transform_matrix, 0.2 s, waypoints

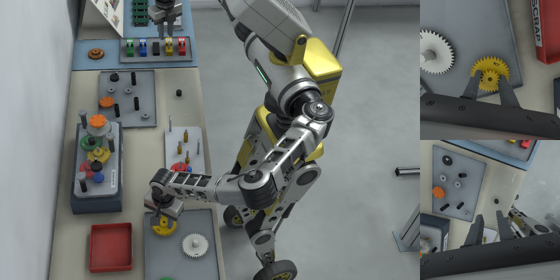R 296 -394 1122, 0 0 -100, -97 -26 0, 26. L 495 203 890, 0 0 -100, 67 -74 0, 34. Base. Camera 726 1016 2261, -27 -60 -76, -93 36 5
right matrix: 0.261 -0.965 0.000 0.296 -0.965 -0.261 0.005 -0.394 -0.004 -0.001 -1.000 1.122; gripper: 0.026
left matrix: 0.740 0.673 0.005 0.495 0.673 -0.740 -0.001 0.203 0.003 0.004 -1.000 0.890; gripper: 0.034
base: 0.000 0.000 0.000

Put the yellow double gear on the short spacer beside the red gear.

right matrix: 0.261 -0.965 0.000 0.295 -0.965 -0.261 0.005 -0.394 -0.005 -0.001 -1.000 1.121
left matrix: 0.734 0.680 0.005 0.482 0.680 -0.734 -0.001 0.185 0.003 0.004 -1.000 0.921; gripper: 0.000
